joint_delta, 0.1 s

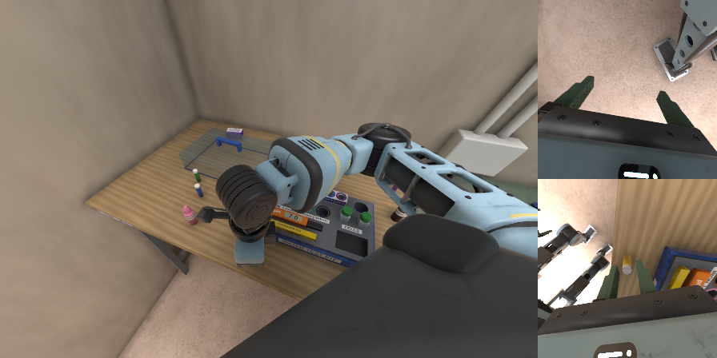R joints 108 31 -84 128 82 -96 -146, 361 -89 857, 0 0 -100, 89 -46 0, 30. L joints -16 8 -5 66 -55 0 -156, 1 290 350, 33 -2 -94, -63 -75 -21, 110. Torso joints 366. Base. Camera 200 -38 1269, 62 -33 -71, -48 -88 0

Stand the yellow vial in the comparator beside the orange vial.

R496503481498485517497498 L500500501499500501500500 B500500500
